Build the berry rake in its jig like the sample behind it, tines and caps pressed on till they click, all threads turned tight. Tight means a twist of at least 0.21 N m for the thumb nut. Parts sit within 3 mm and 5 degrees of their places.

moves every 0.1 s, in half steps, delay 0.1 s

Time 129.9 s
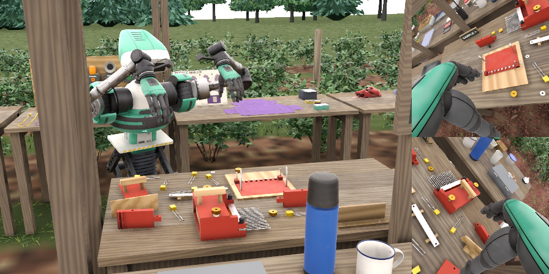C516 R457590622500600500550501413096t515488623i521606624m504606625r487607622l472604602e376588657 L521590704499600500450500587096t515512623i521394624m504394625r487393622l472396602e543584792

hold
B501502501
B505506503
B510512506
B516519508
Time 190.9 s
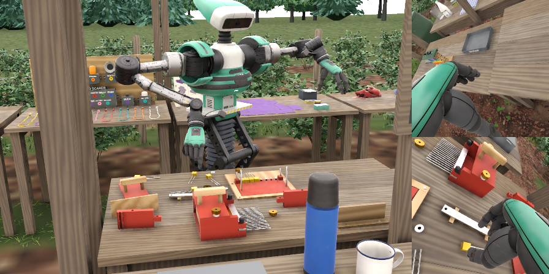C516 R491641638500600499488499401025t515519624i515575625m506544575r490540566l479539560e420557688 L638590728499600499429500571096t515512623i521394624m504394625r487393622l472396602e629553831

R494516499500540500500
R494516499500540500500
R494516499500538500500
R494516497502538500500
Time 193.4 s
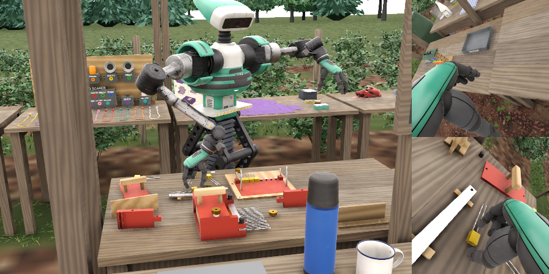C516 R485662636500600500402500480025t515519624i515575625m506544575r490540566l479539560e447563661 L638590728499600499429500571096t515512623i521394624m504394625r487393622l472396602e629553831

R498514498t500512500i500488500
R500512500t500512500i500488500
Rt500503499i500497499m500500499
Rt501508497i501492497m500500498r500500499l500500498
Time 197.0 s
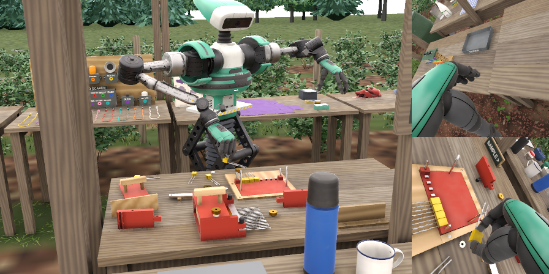C516 R518638644498600501583502444007t515532624i515563625m506545563r490543556l478542551e425556681 L638590728499600499429500571096t515512623i521394624m504394625r487393622l472396602e629553831

R539502509502420498500
R539502509500420498500
R539502509500422498500
R540502511500422500500
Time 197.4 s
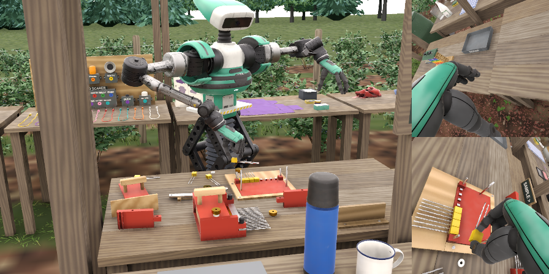C516 R526639646499600500600501495007t515532624i515563625m506545563r490543556l478542551e431557673 L638590728500600499429500571096t515512623i521394624m504394625r487393622l472396602e629552832

R540500511502420500500
R540502511502420500500
R539504509502420498500
R540506511500420498500
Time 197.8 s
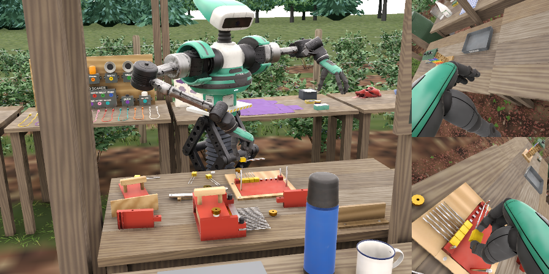C516 R534639648499600500588501547007t515532624i515563625m506545563r490543556l478542551e443561663 L638590728500600499429500571096t515512623i521394624m504394625r487393622l472396602e629552832

R538508511500422500500
R540510511500422500500
R537512509502422500500e598516463
R539516509500422500500e601516471
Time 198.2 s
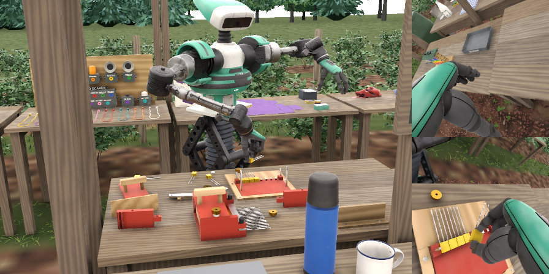C516 R542642650499600501545500589007t515532624i515563625m506545563r490543556l478542551e461565655 L638590728500600499429500571096t515512623i521394624m504394625r487393622l472396602e629552832

R539520509500422500500e604518479
R538532511500422500500t501515495i503484494e607522486
R537548509500426500500t500513496i502485495e608528496
R529560508500442500500t499506498i501491497e595530502
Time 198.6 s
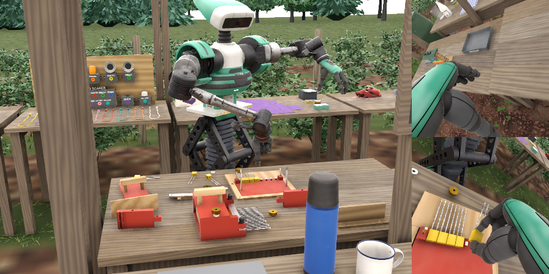C516 R549648651499600501500499600008t515532624i515563625m506545563r490543556l478542551e482569652 L638590728499600499429500571096t515512623i521394624m504394625r487393622l472396602e629553831

R517566504500468500500t500509498i502490497
R502554502t501512497i502488496
R498528500t501508498i501493498
Rt501509498i501491498
